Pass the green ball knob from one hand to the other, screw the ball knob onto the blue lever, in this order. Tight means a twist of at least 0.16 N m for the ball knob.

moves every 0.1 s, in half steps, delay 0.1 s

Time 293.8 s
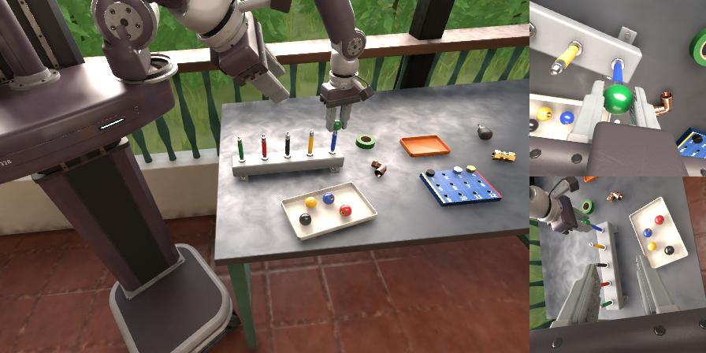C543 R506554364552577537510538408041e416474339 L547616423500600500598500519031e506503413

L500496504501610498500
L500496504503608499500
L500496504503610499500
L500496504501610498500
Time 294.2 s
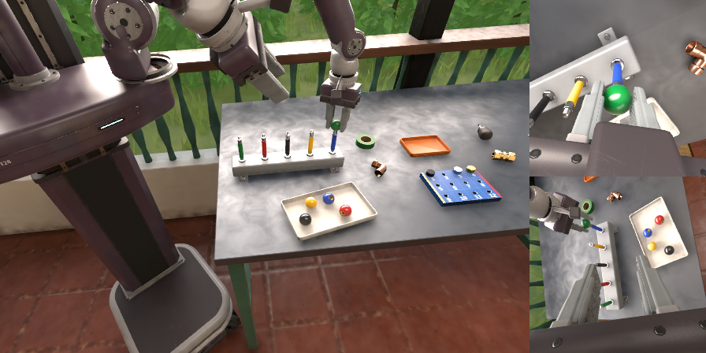C543 R506554364552577537510538408041e416474339 L547616423500600500580500440031e506503413

L500496504501610498500
L500496504503610499500
L500496504503610499500
L500496504503610499500
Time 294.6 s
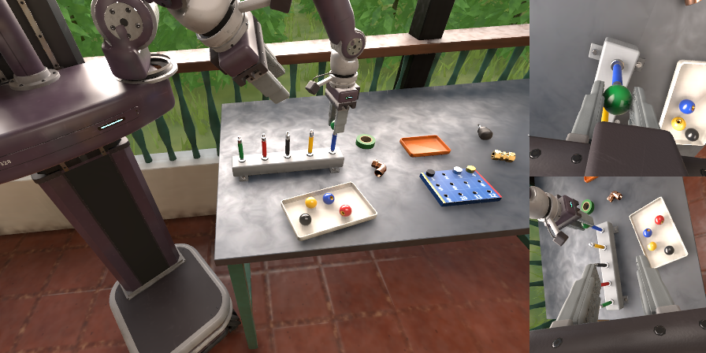C543 R506554364552577537510538408041e416474339 L547616424500600500509500400031e506503413

L500496504503608499500
L500496504501610498500
L500496504501610498500
L500496504504610497500
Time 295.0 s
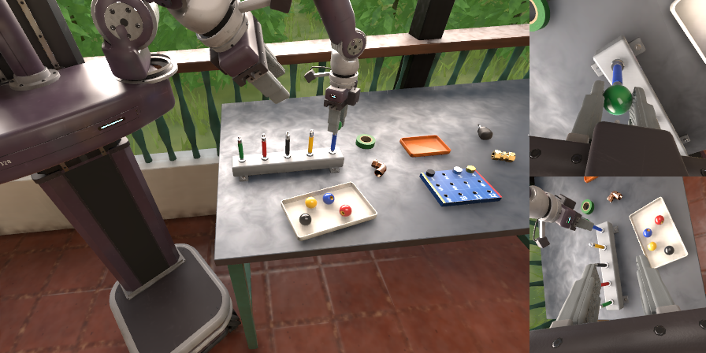C543 R506554364552577537510538408041e416474339 L547616424500600499433499426031e506503414

L500496504504610497500
L500496504501608498500
L500496504501608498500
L500496504502610496500
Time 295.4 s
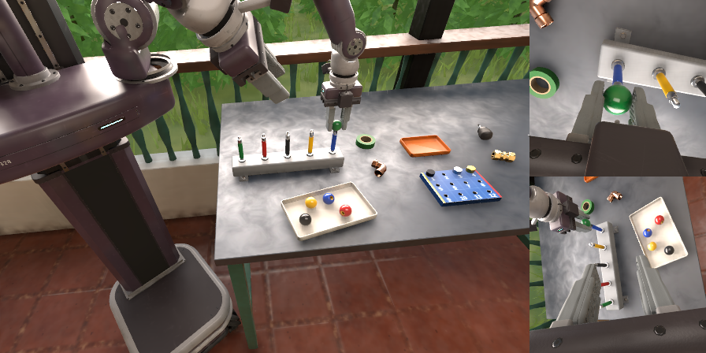C543 R506554364552577537510538408041e416474339 L547616424499600499400499500031e506503413

Re502504501 L500496504502610496500e506496501
L498496504503608499500
L498496504503594499508
L498496504501518498500
